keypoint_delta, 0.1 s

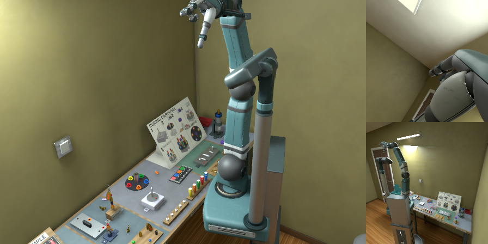R 13 263 918, -42 54 -73, -37 -84 -41, 72, tips 15 -12 123, 16 105 124, 6 44 74. Base. Camera 1317, -2 51 86, 100 4 0

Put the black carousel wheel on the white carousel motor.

R501500500t500500500i500500500m500500500 B476501447
